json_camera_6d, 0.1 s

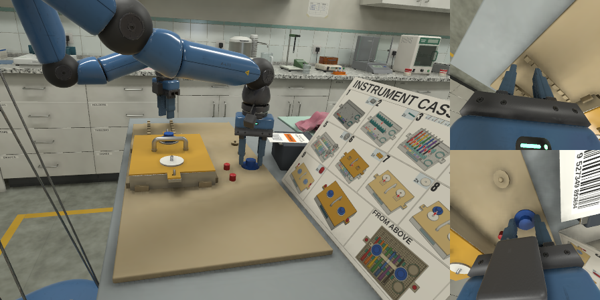R 68 25 805, -5 92 38, 100 6 -1, 38. L -211 -131 1086, -5 92 38, 75 29 -60, 35. Base. Camera 355, 6 -92 -38
{"right": {"position": [0.068, 0.025, 0.805], "rotation": [0.036, -0.381, 0.924, 0.998, 0.062, -0.013], "gripper": 0.038}, "left": {"position": [-0.211, -0.131, 1.086], "rotation": [0.661, -0.254, 0.706, 0.749, 0.288, -0.597], "gripper": 0.035}, "base": [0.000, 0.000, 0.000]}

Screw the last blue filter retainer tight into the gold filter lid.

{"right": {"position": [0.068, 0.025, 0.805], "rotation": [0.035, -0.381, 0.924, 0.998, 0.062, -0.013], "gripper": 0.000}, "left": {"position": [-0.211, -0.131, 1.086], "rotation": [0.661, -0.254, 0.706, 0.749, 0.288, -0.597], "gripper": 0.035}, "base": [0.000, 0.000, 0.000]}
